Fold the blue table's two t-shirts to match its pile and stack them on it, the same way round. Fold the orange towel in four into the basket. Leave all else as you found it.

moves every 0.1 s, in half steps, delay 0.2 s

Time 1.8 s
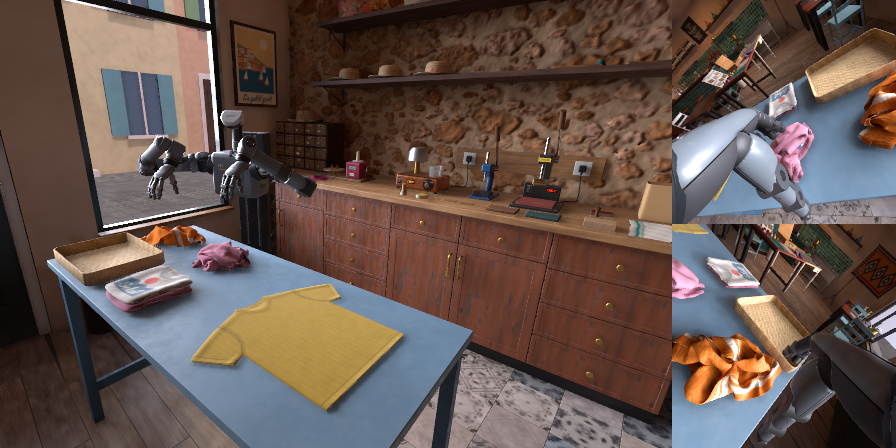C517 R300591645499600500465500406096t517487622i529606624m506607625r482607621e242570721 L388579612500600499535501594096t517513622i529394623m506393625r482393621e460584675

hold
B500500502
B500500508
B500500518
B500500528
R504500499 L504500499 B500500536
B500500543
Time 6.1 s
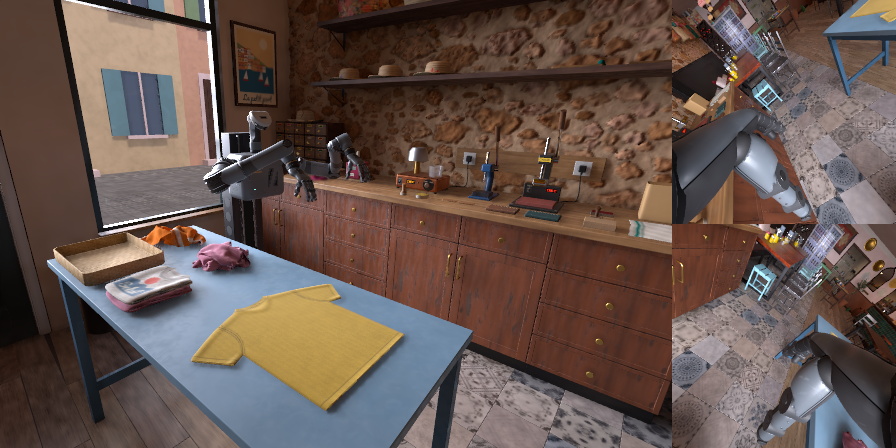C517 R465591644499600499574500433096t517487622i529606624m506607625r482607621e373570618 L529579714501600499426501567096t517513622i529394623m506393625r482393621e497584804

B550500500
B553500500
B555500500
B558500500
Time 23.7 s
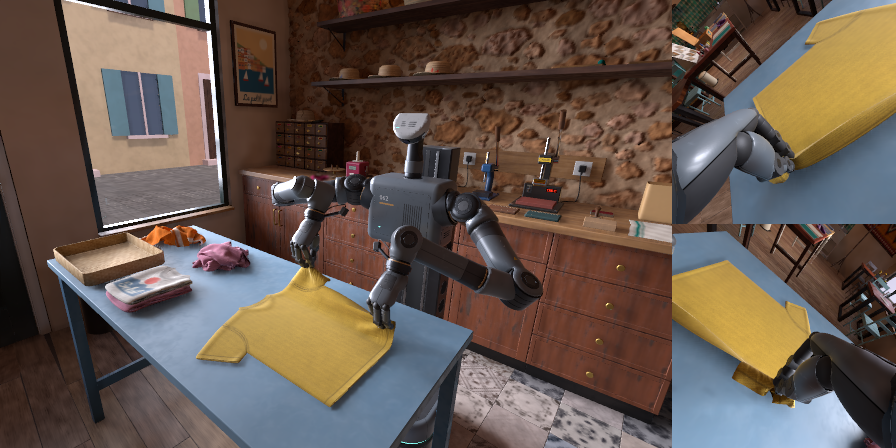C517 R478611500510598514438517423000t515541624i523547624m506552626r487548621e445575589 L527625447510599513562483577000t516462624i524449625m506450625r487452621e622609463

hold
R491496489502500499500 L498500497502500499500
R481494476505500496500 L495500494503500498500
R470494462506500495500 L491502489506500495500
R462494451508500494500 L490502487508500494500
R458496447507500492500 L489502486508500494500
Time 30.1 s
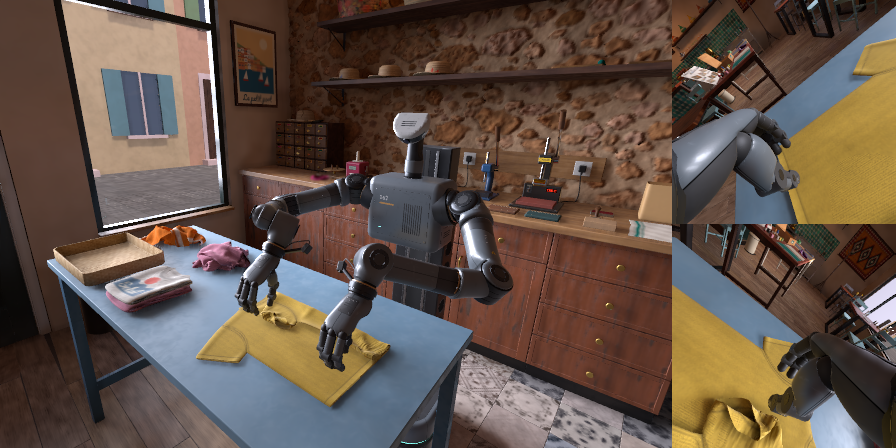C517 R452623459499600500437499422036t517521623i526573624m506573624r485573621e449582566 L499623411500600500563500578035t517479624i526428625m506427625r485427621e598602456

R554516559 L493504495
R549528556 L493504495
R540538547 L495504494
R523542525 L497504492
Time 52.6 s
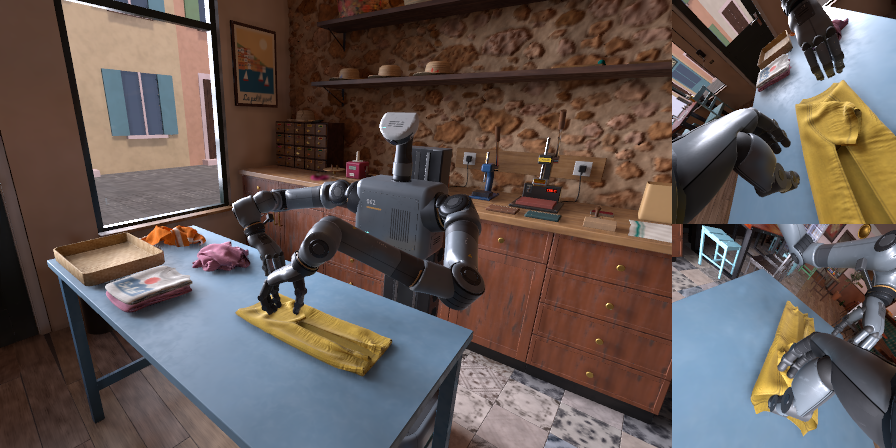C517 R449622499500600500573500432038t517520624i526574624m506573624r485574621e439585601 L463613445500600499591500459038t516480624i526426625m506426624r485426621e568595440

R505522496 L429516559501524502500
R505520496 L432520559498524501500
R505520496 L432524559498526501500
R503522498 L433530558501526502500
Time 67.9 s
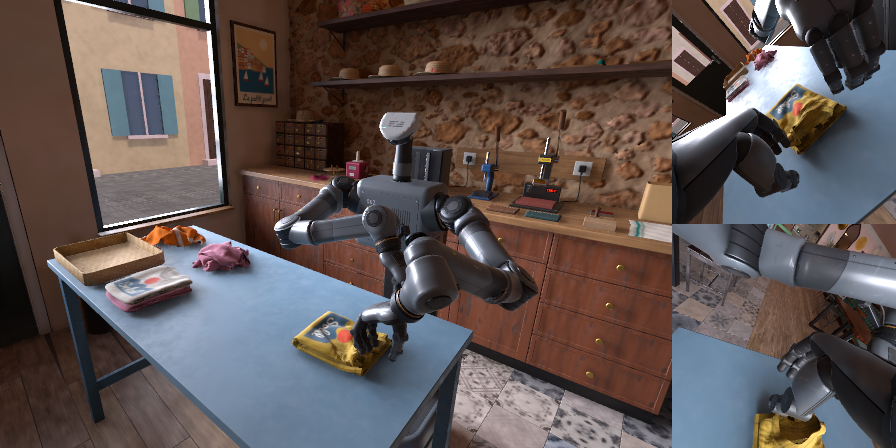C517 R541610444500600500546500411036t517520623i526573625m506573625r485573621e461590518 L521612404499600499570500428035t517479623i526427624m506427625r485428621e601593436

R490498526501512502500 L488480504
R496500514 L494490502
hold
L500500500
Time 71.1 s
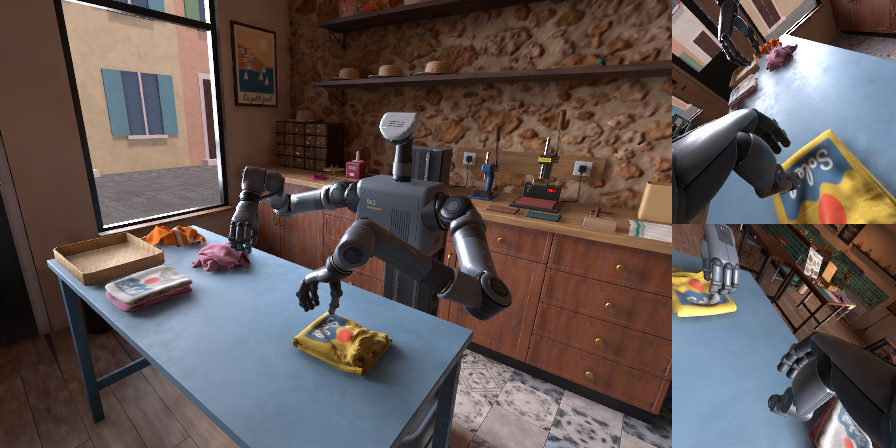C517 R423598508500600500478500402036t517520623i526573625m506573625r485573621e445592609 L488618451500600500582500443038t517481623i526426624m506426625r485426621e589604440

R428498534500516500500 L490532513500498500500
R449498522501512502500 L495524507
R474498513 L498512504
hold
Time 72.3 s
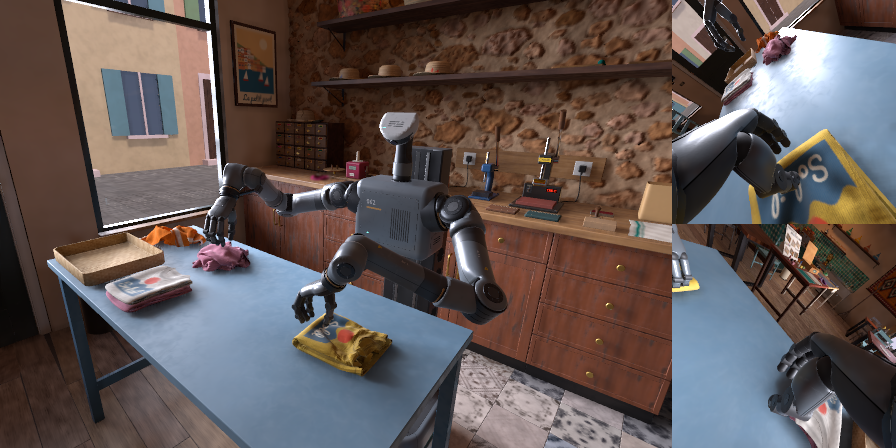C517 R408597515500600500469500405036t517520623i526573625m506573625r485573621e446592611 L486631454500600500583500444038t517481623i526426624m506426625r485426621e589608443

L500530500
L500520500
hold
L502512499t500499501
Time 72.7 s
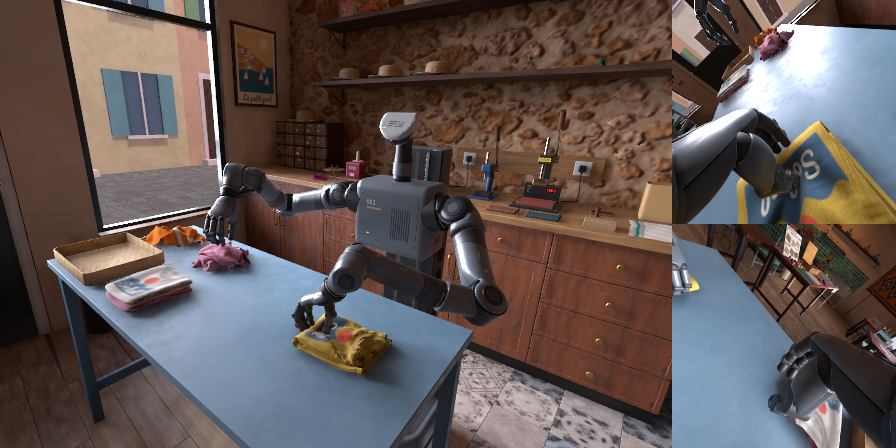C517 R408597515499600500469500405036t517520623i526573625m506573625r485573621e446592611 L486634454500600499583500444039t517481623i526426624m506426625r485426621e590610444

hold
Lt500497501i500502501m500503500r500503500
L503512498501500502500t500495500i500504500m500505500r500505500
L505512496t500494500i500505500m500505500
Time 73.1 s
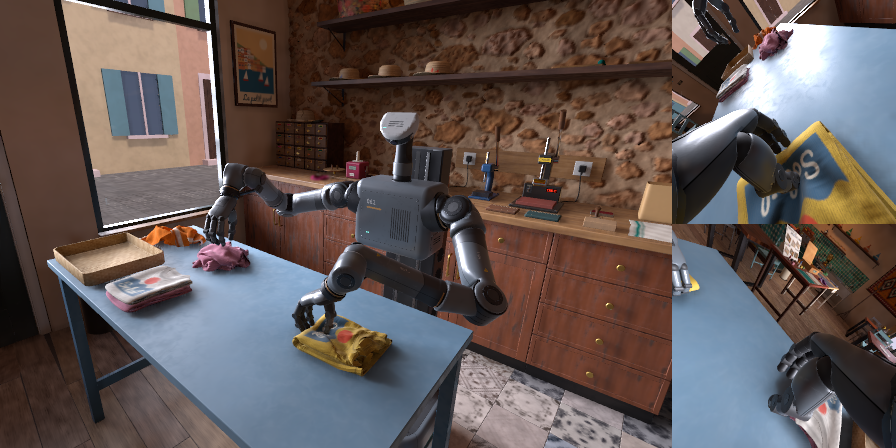C517 R408597515499600500469500405036t517520623i526573625m506573625r485573621e446592611 L486634454500600499583499444037t517480624i526427625m506427625r485427621e590610444

L505512496t500494500i499506500m500505500r500505500
L505512496t500495500m500505500r500505500
L505512496t500495500i500505500m500505500r500505500
L506512495t500494500i499506500m500506500r500505500
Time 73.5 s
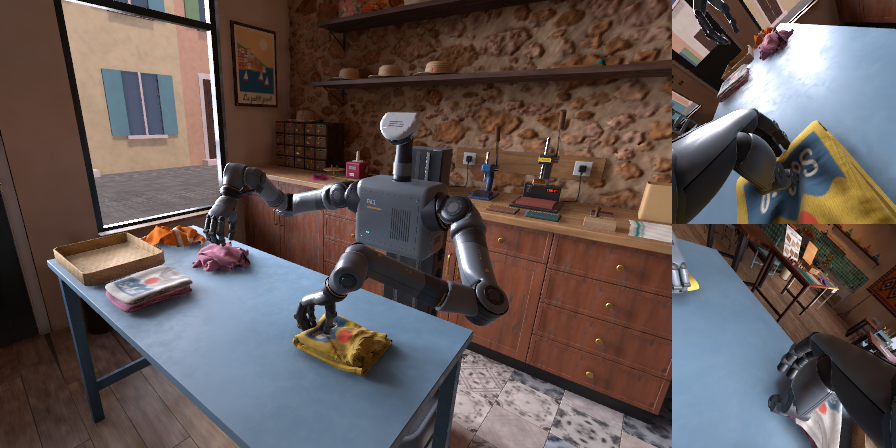C517 R408597515500600500469500405036t517520623i526573625m506573625r485573621e446592611 L487634453500600499583499444026t517476624i525433625m506434625r486433621e591610444

L506512495i499506500m500505500r500505500
L506512495t500494500i499506500m500506500r500505500
L506514495t500494500i499507500m500506500r500505500
L506514495t500494500i499507500m500506500r500505500
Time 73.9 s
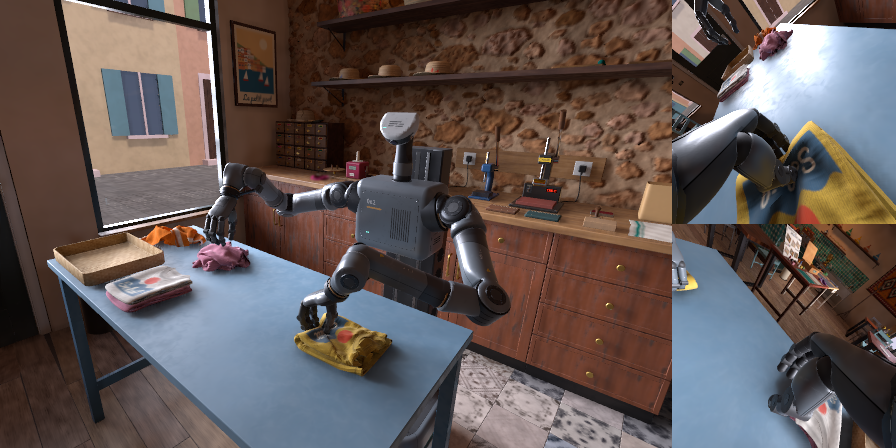C517 R408597515500600500469500405036t517520623i526573625m506573625r485573621e446592611 L488634453499600499583500444017t517472624i525438625m506439625r486438621e592610444

L506512495t500499499i499508499m500506499r500505500
L505514493i499509499m500507499r500505500
L505514493i499510498m500507499r500505500
L508512494i500504498m500506499r501506500
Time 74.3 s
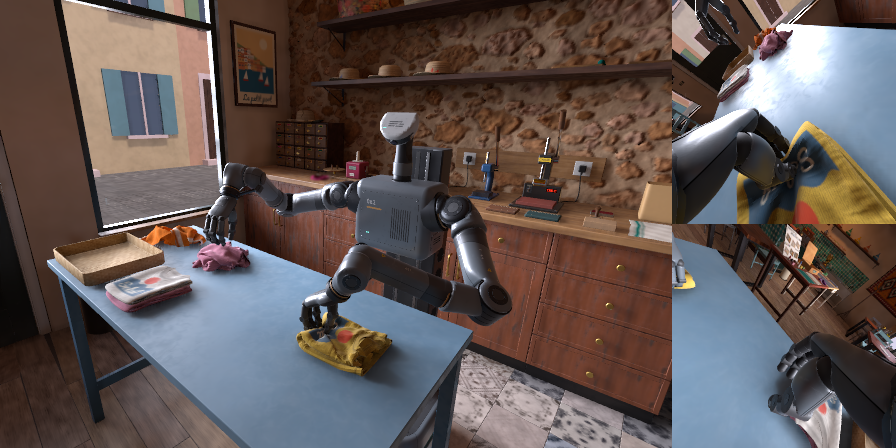C517 R408597515500600500469500405036t517520623i526573625m506573625r485573621e446592611 L488634452499600499583500444009t517470623i524443626m506445625r487444621e593610444

Li500503498r501506500
Lt501487497i499511496m500504498r500505500
Lt503475492i498519493m500507496
Lt504467486i498524490m500510494
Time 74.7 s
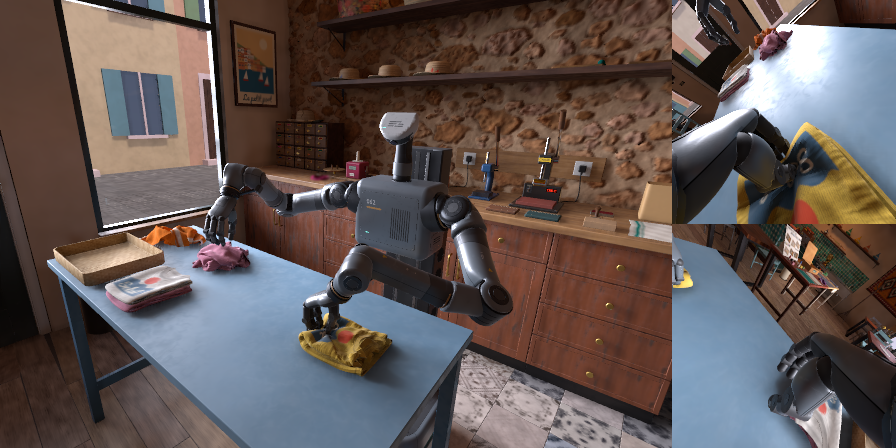C517 R408597515500600500469500405036t517520623i526573625m506573625r485573621e446592611 L489634452499600499583500444006t517470623i524446625m506449625r487450622e594610444

Lt504467485i498524489m500510494r500502499
Lm500511495
Lt505467485i498524488
Li498524488m500512494
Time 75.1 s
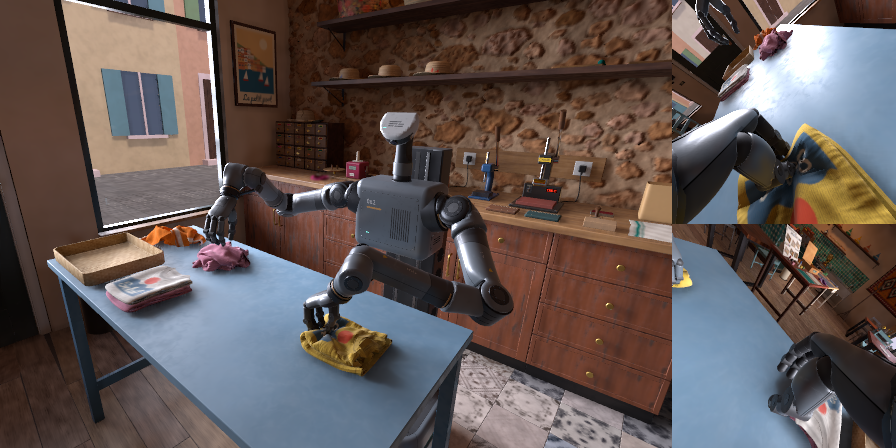C517 R408597515500600500469500405036t517520623i526573625m506573625r485573621e446592611 L489634452499600499583500444002t516467623i524448625m506450625r487452621e594610444

Lt505466485
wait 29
L505500496
L506486495
L508466494
L511450491
L514444492
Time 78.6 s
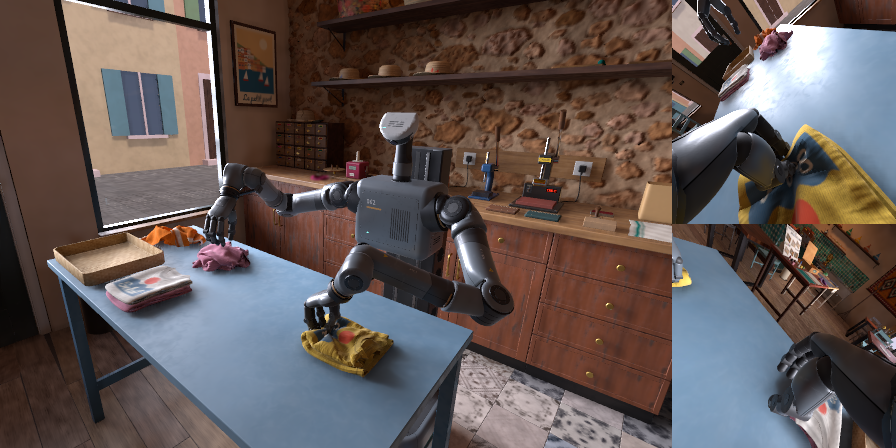C517 R408597515500600500469500405036t517520623i526573625m506573625r485573621e446592611 L490631451499600499583500444002t516467623i524448625m506450625r487452621e594609443

L514444489
L517446486
L519448485
L523450484
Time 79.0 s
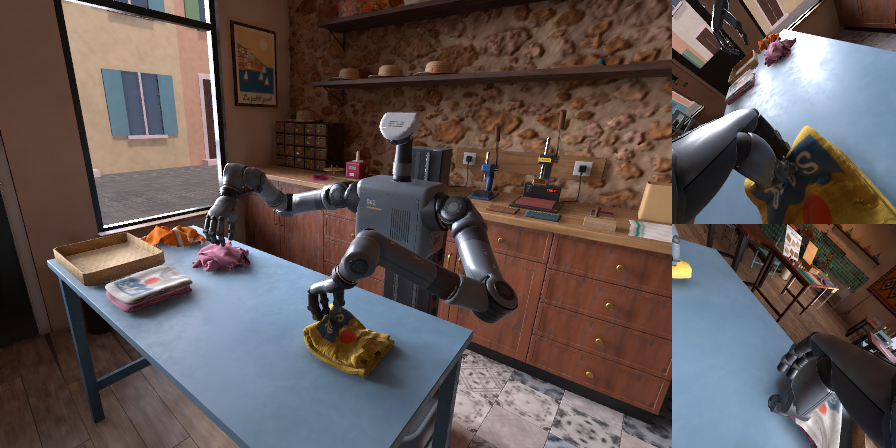C517 R408597515500600500469500405036t517520623i526573625m506573625r485573621e446592611 L493620449499600499583500444002t516467623i524448625m506450625r487452621e595604441

L526452482
L528454480m500512494
L526454482
L524452481
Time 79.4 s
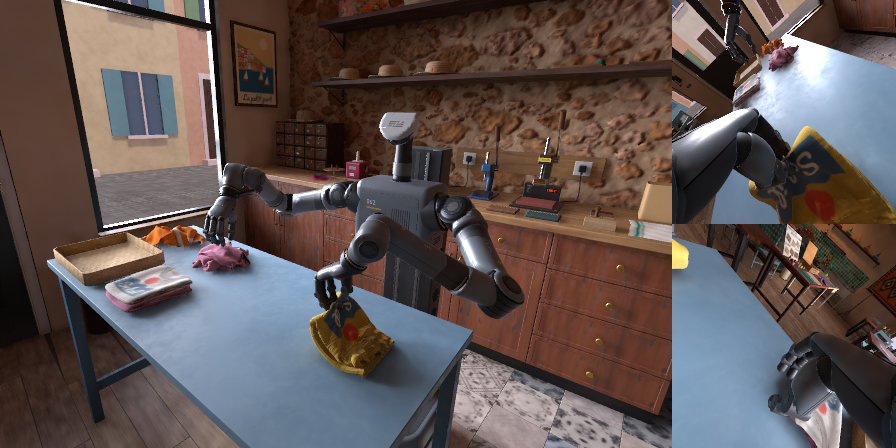C517 R408597515500600500469500405036t517520623i526573625m506573625r485573621e446592611 L499608444499600499583500444002t516467623i524448625m506450625r487452621e597600439

L521450481500498500500
L518450481502496503500
L514448482505492506500
L509448480505492506500
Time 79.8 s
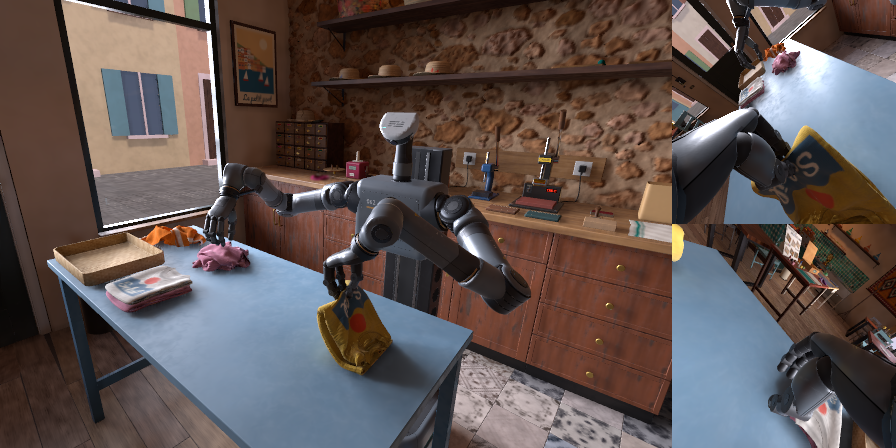C517 R408597515500600500469500405036t517520623i526573625m506573625r485573621e446592611 L503599441499600500584501445001t516467623i524448625m506450625r487452621e599595437

L505450478505492506500
L501458482504492505500
L500470487501494504500
L501484494
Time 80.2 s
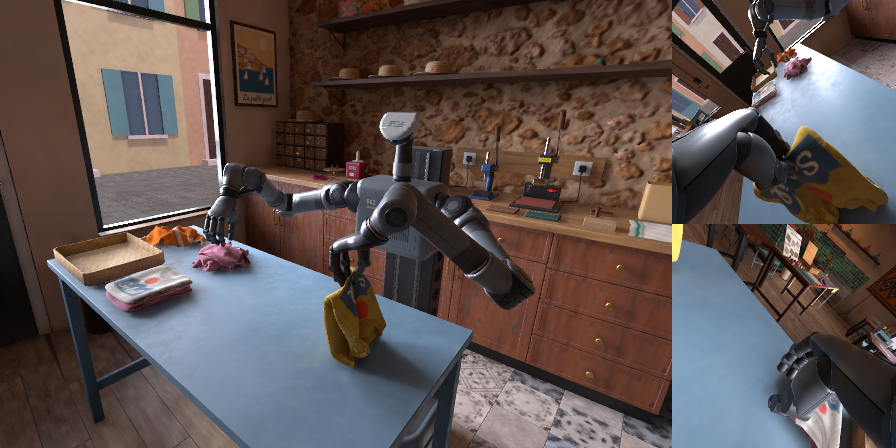C517 R408597515500600500469500405036t517520623i526573625m506573625r485573621e446592611 L505587437493600503587507451001t516467623i524448625m506450625r487452621e599592436

L500496497501500502500
hold
hold
hold
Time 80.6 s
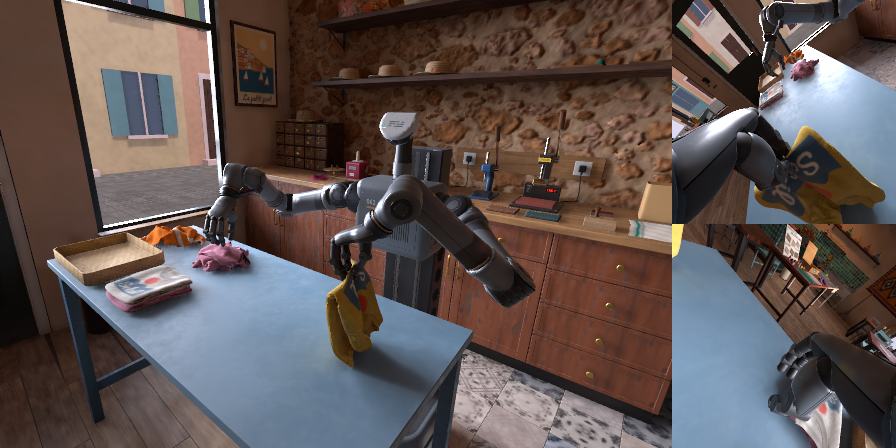C517 R408597515500600500469500405036t517520623i526573625m506573625r485573621e446592611 L505584435492600504587509452001t516467623i524448625m506450625r487453621e599591435

hold
hold
hold
hold
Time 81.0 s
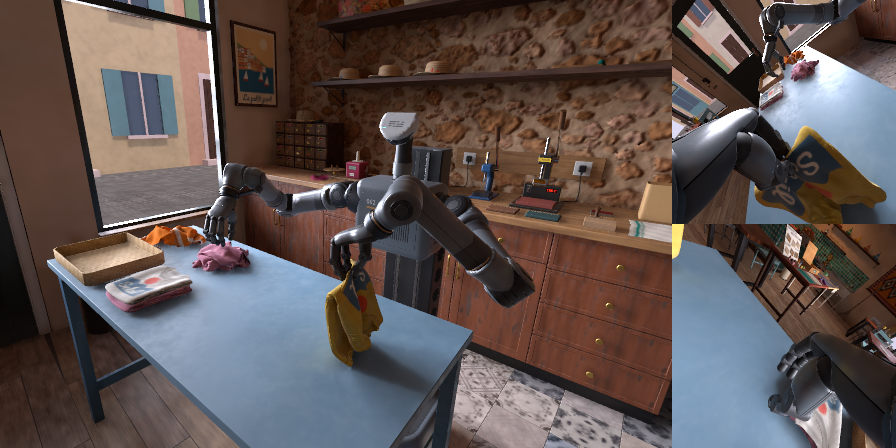C517 R408597515500600500469500405036t517520623i526573625m506573625r485573621e446592611 L505585435492600504587509452001t516467623i524448625m506450625r487453621e599591435

hold
hold
hold
hold
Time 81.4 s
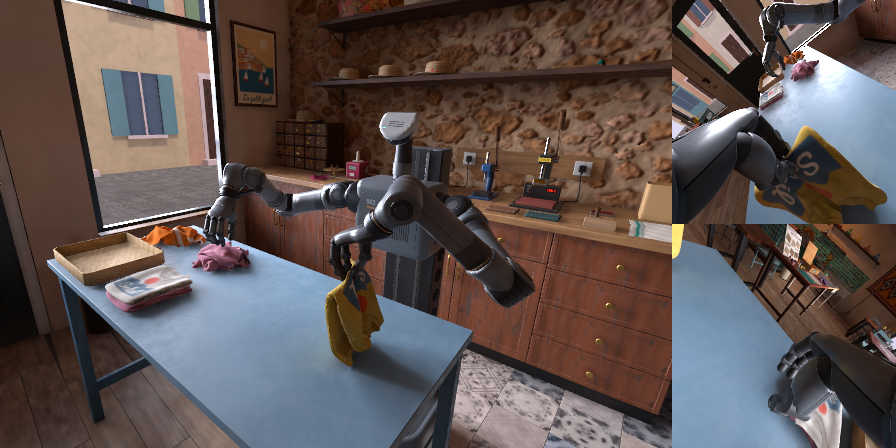C517 R408597515500600500469500405036t517520623i526573625m506573625r485573621e446592611 L505585435492600504587509452001t516467623i524448625m506450625r487453621e599591435

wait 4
R500498500 L500498500
R500488500e499490498 L500488500e502486499
R500474500e499474498 L501474502e502470499
R500458500e499462498 L501460502e499460498
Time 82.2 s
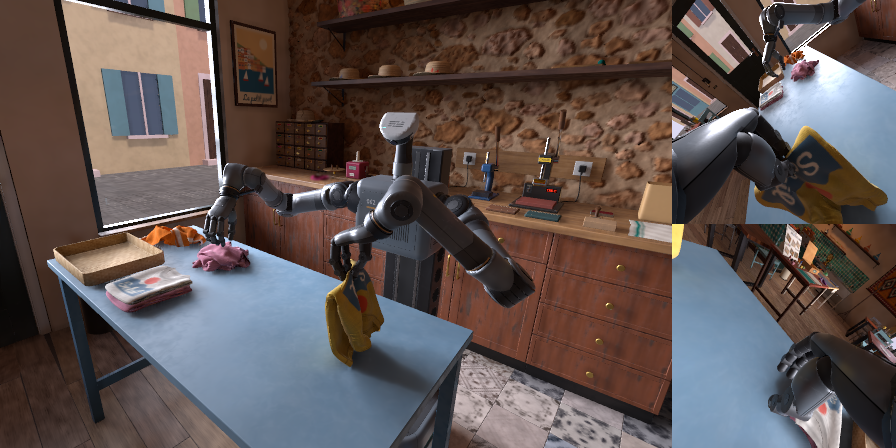C517 R408597515500600500469500405036t517520623i526573625m506573625r485573621e446591610 L505584435492600504587509452001t516467623i524448625m506450625r487453621e599590435

R501448502e498456497 L501448502e496454498
R500450500e498456497 L500450500e496454498
R500458500e500458500 L500458500e499458498
R500464500e500462500 L500464500e500462500
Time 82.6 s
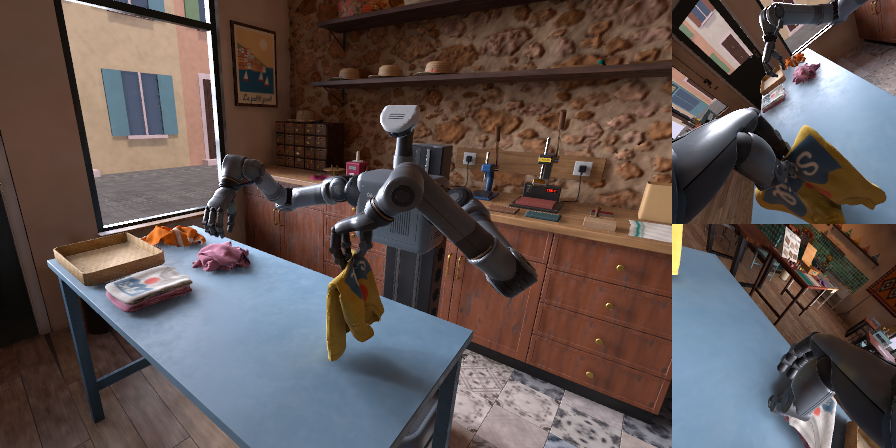C517 R408587515500600500469500405036t517520623i526573625m506573625r485573621e445582610 L505575435491600504587509452001t516467623i524448625m506450625r487453621e599581435

R500466500e500464500 L500464500e500464500
R500464500e500464500 L500464500e498464501
R501462502e500462500 L500460500e500460500
R501464502e500462500 L500462500e500462500
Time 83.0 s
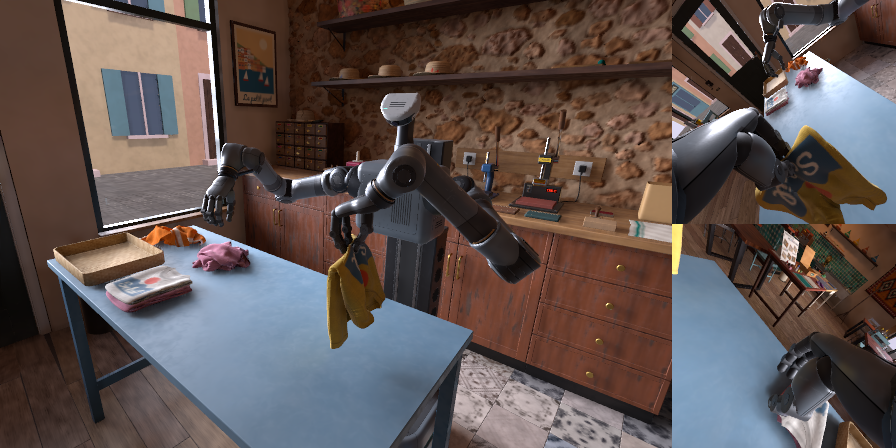C517 R408579515500600500469500405036t517520623i526573625m506573625r485573621e445573610 L505566435492600504587509452001t516467623i524448625m506450625r487453621e599573435

R500474500e503468500 L501472502e502468503
R500488500e504480502 Le505482503
hold
hold
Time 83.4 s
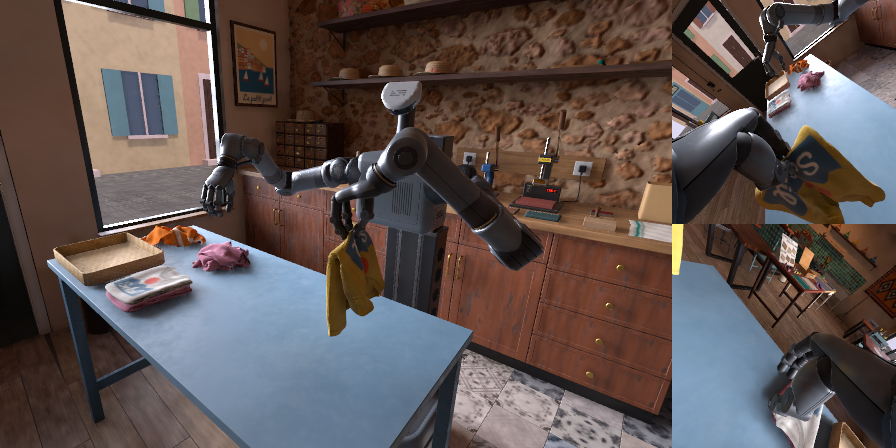C517 R408572515499600500469500405036t517520623i526573625m506573625r485573621e446567610 L505559435491600504587509452001t516467623i524448625m506450625r487453621e599566435

hold
hold
L502498499
hold
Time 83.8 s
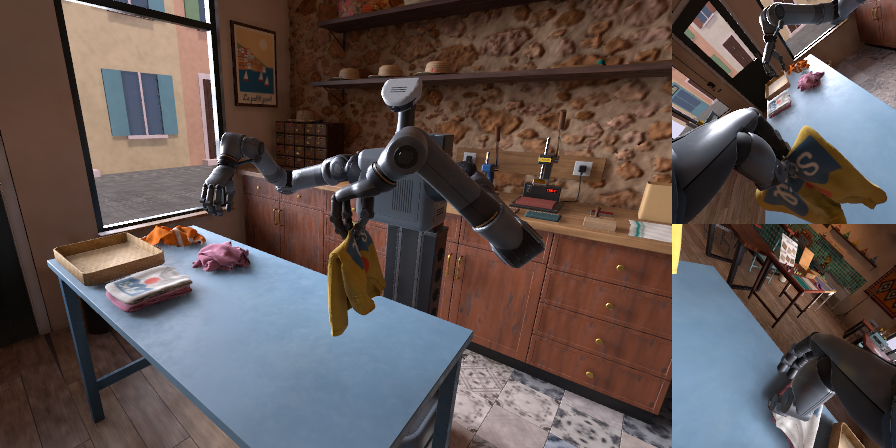C517 R408572515500600500469500405036t517520623i526573625m506573625r485573621e446567611 L505560435492600504587509452001t516467623i524448625m506450625r487453621e599566435

R500498500
hold
B500500498
B500500494
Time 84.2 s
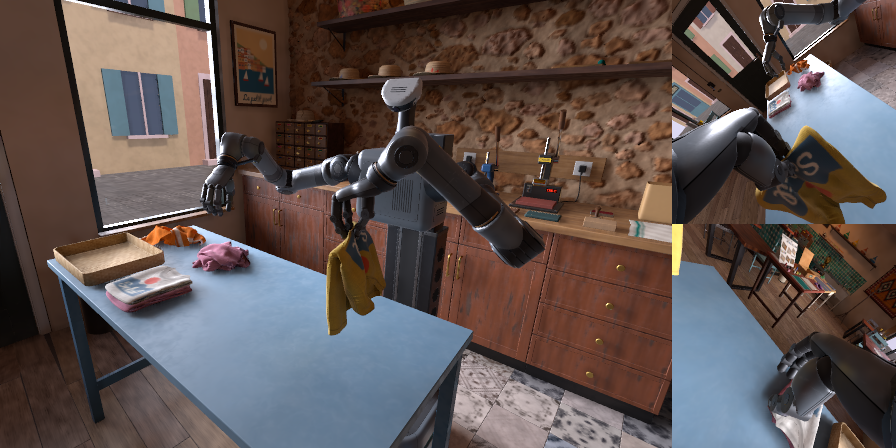C517 R408572515500600500469500405036t517520623i526573625m506573625r485573621e446567610 L505560435492600504587509452001t516467623i524448625m506450625r487453621e599566435

B500500487
B500500480
B500500474
R500500503 L497498503 B500500469
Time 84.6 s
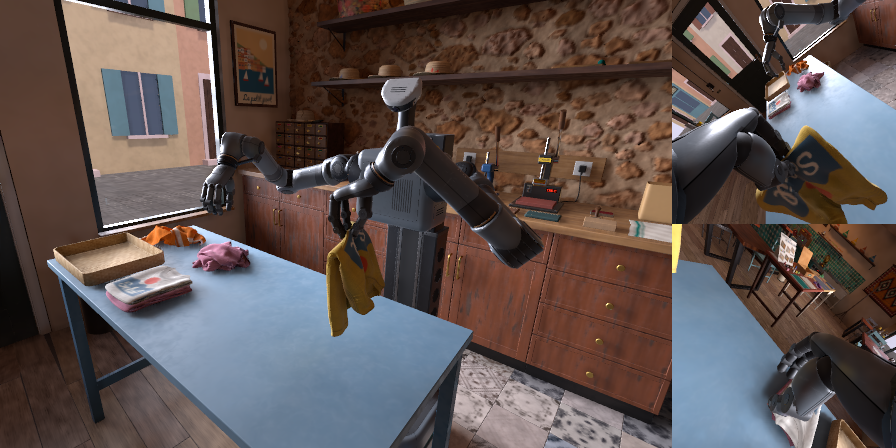C517 R407572520500600500465500406036t517520623i526573625m506573625r485573621e448567614 L501560437492600504586509449001t516467623i524448625m506450625r487453621e595566434

R500500503 B500500463
B500500458
B500500453
L500500503 B500500448
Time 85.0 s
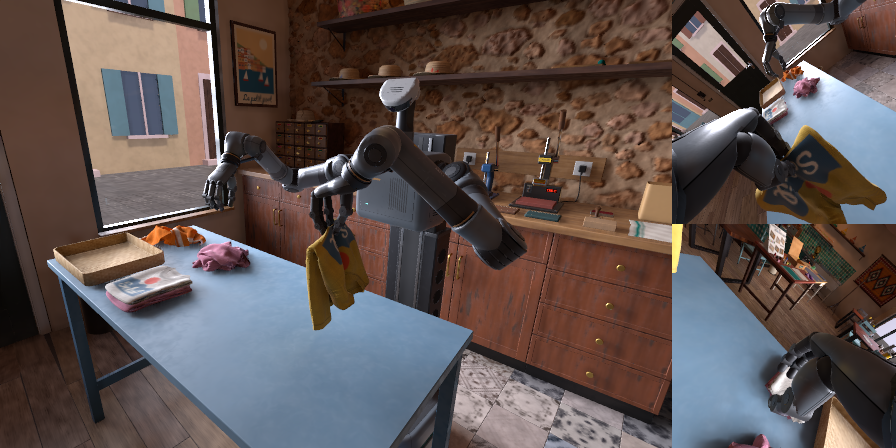C517 R404572537500600500455500410036t517520623i526573625m506573625r485573621e455567626 L488560444492600505580509440001t516467623i524448625m506450625r487453621e582566431

B500500443
R500500503 Lm500512493 B500500439
B500500435
B500500431
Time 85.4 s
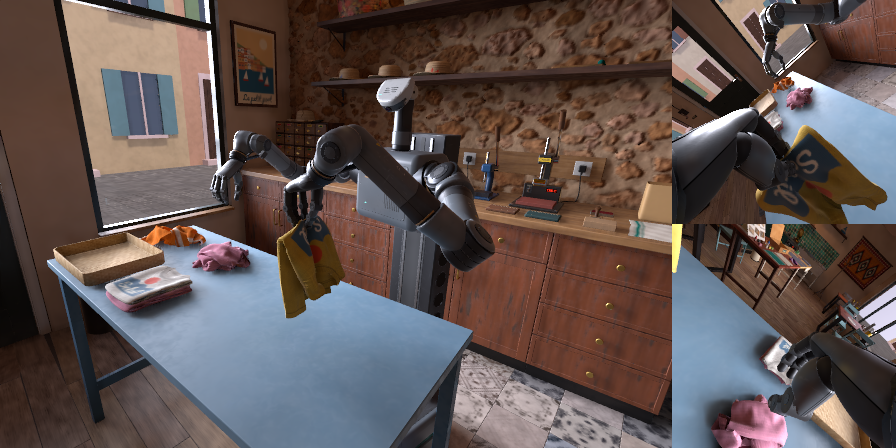C517 R403572564500600500441500419036t517520623i526573625m506573625r485573621e468567643 L471560458493600506568509428001t517467623i524448625m506450625r487453621e560566429

L499498502 B500500427
B500500424
B500500421
B500500419
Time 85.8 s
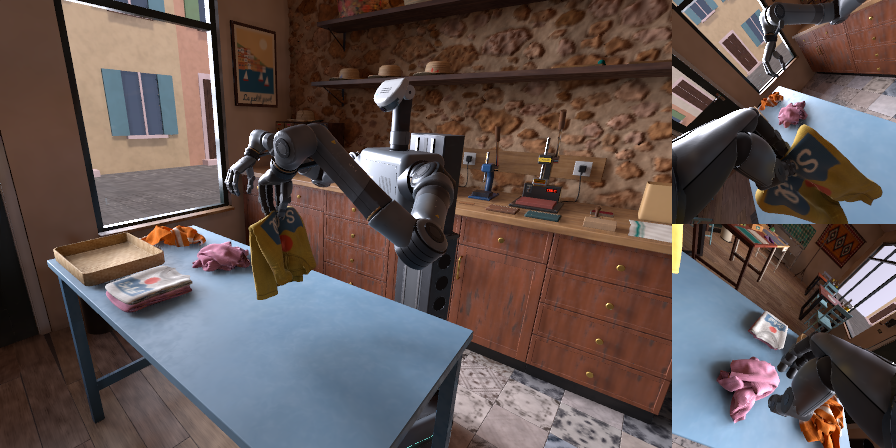C517 R408572593500600500427500432036t517520623i526573625m506573625r485573621e490567661 L454560477494600507553509416001t517467623i524448625m506450625r487453621e533566432

R502498501500502500500 L502500501500502500500 B500500417
B500500416
R502498500500500500500 B500500415
L500498500 B500500414
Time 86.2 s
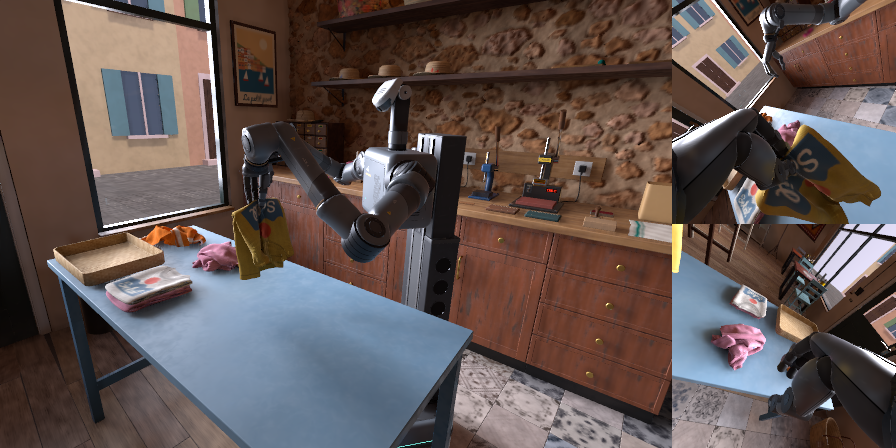C517 R424572634500600500410500456036t517520623i526573625m506573625r485573621e518567675 L436560510497600509528509404001t518467623i524448625m506450625r487453621e503566443

B500500414
B500500415
B500500416
R500500500 B500500417
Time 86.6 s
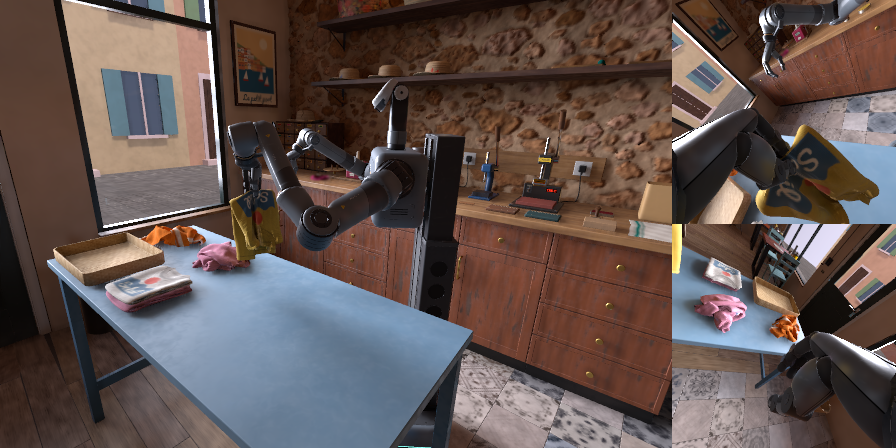C517 R446572663500600500403500477036t517520623i526573625m506573625r485573621e551567682 L429560539499600509505509401001t518467623i524448625m506450625r487453621e476566462

B500500419
B500500421
B500500424
B500500427
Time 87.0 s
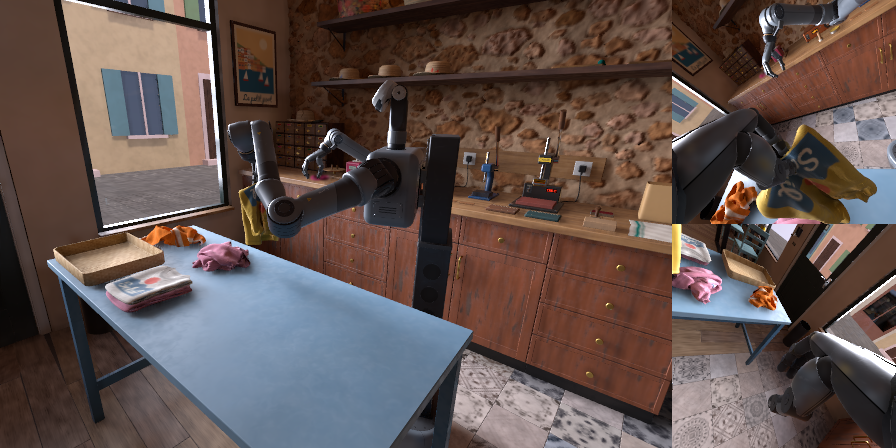C517 R480572691500600500400500504036t517520623i526573625m506573625r485573621e582567681 L430560576501600509477509403001t518467623i524448625m506450625r487453621e456566485

B500500431
B500500435
L501500497t503466485 B500500439
B500500444
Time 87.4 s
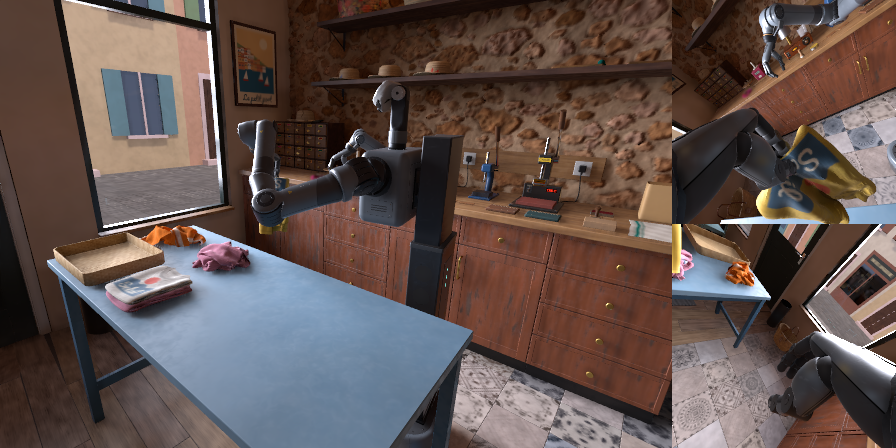C517 R511572705500600500403500526036t517520623i526573625m506573625r485573621e609567673 L438560604503600509457509410001t518467623i524448625m506450625r487453621e444566509

B500500448
R499500498 Lt503466484 B500500454
B500500459
R499498499 L499498499 B500500465
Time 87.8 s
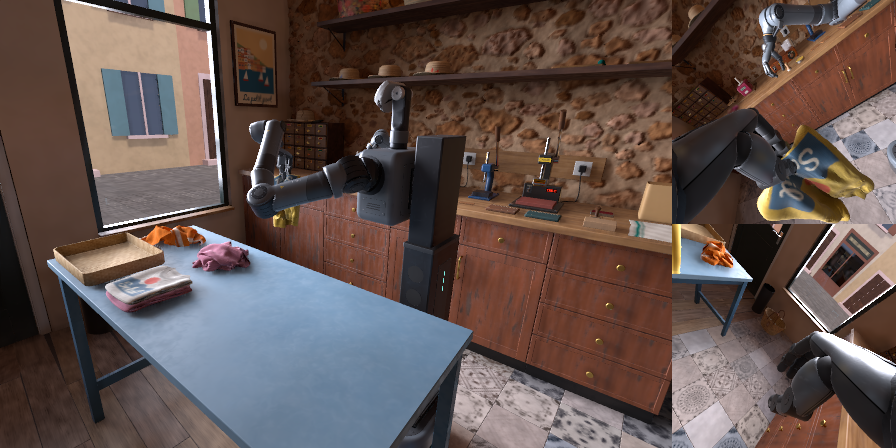C517 R533572711500600500408500539036t517520623i526573625m506573625r485573621e627567664 L446560621504600508445509417001t519466623i524447626m506450625r487453621e438566529

R499498499 B500500470
B500500476
R499500499 L499500499 B500500481
B500500488
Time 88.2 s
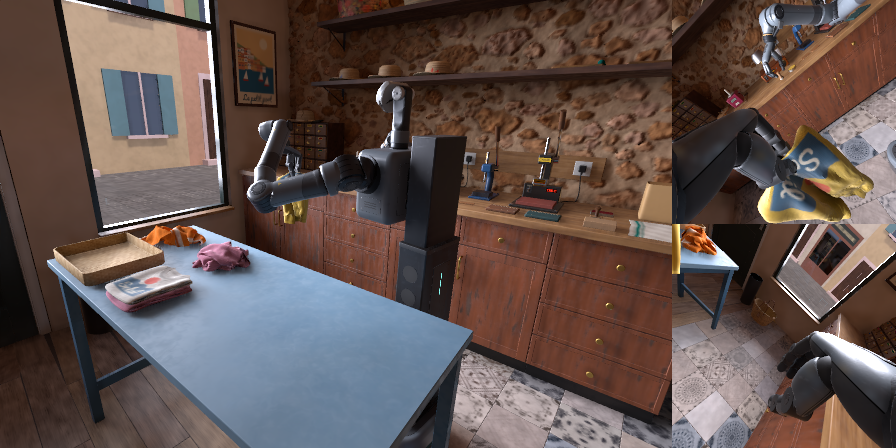C517 R550572713500600500413500549036t517520623i526573625m506573625r485573621e637567657 L454560633505600507436509424001t519466623i524447626m506450625r487453621e436566540

R497500500 L500500497500498500500 B500500494
B503500499
R498498499 L498500499500500500500 B511500500
B521500501
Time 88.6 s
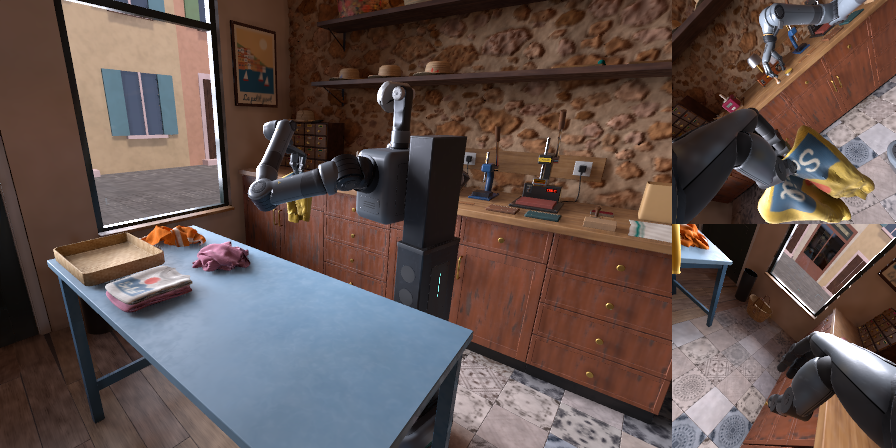C517 R554572713500600500414500551036t517520623i526573625m506573625r485573621e639567656 L456559635505600507435509425001t519466623i524447626m506450625r487453621e435566543

B532500501
B541500501
R496504505 B549500500
B556500500
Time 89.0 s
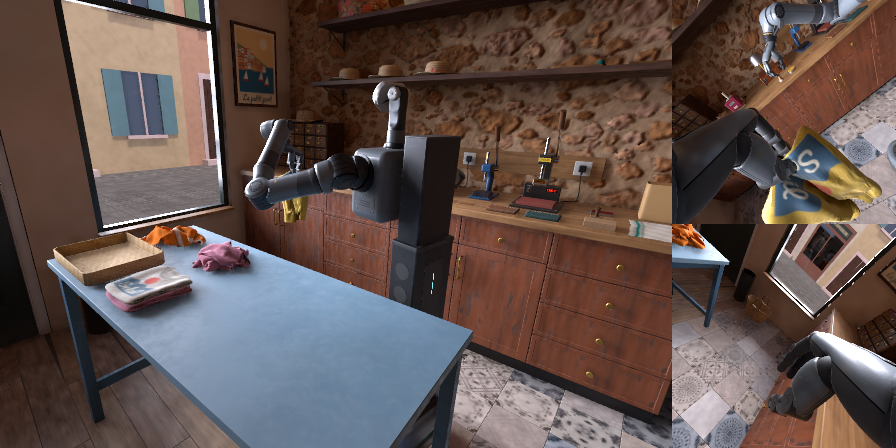C517 R545572723500600500414500551036t517520623i526573625m506573625r485573621e631567666 L447559645505600507435509425001t519466623i524447626m506450625r487453621e427566553

B561500500
B564500500
B566500500
B567500500
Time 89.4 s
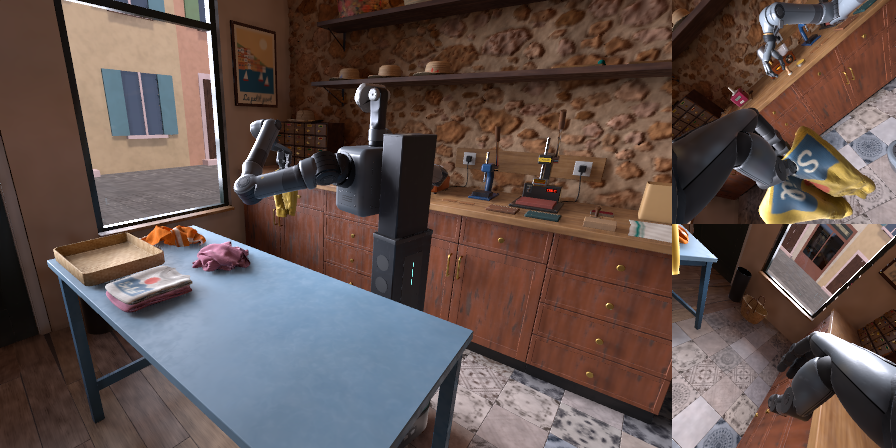C517 R529572743500600500414500551036t517520623i526573625m506573625r485573621e614567686 L430560666505600507435509425001t519466623i524447626m506450625r487453621e410566573

B565500500
B561500500
B556500500
B549500500
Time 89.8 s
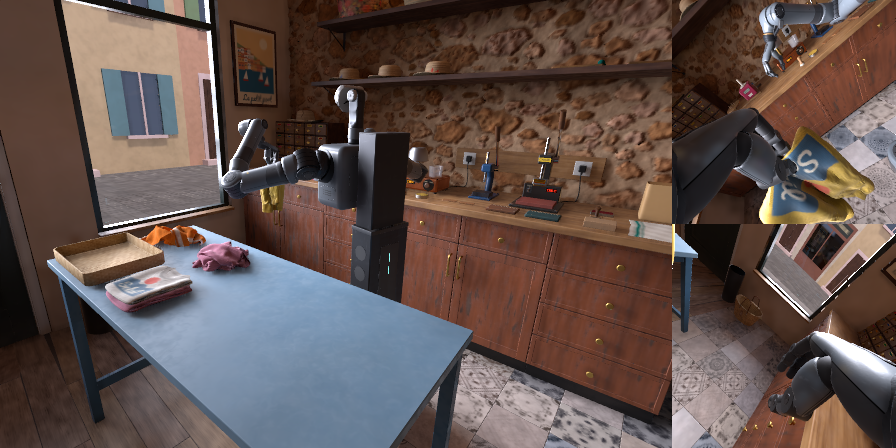C517 R510572766500600500414500551036t517520623i526573625m506573625r485573621e596567708 L412560688505600507435509425001t519466623i524447626m506450625r487453621e392566595

B541500500
B532500500
B523500500
B512500500
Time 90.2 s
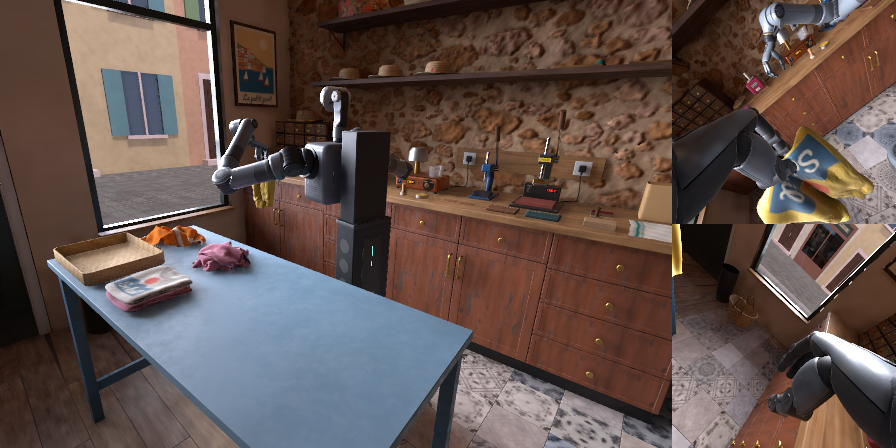C517 R499573779500600500414500551036t517520623i526573625m506573625r485573621e584567723 L401560702506600507435509425001t519466623i524447626m506450625r487453621e380566610

B504500501
B501500507
B503500516
B506500525
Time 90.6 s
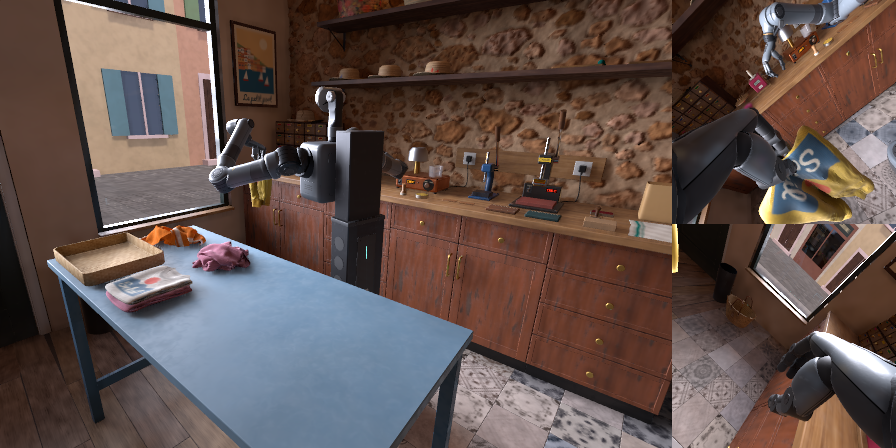C517 R496572782500600500414500551036t517520623i526573625m506573625r485573621e581567726 L398560704505600507435509424001t519466623i524447626m506450625r487453621e378566612

R493502502 L493502502 B509500533
L494502500 B511500540
R497500500500498500500 L497500497 B513500547
B515501553
